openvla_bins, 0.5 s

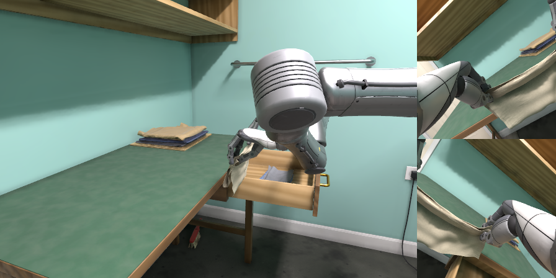R 162 11 1041, -55 74 40, -77 -63 12, 0, tips 17 41 134, 26 54 136, 7 54 137, -11 51 132. L 82 61 845, -53 73 43, 74 65 -17, 0, tips 17 -40 135, 26 -53 135, 7 -54 137, -11 -51 131. Base. Camera 1171, -1 -97 -25

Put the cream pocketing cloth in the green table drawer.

149 116 175 127 129 124 0 128 128 128 128 128 128 128 128 128 128 128 128 148 115 176 127 129 124 0 128 128 128 128 128 128 128 128 128 128 128 128 128 128 128
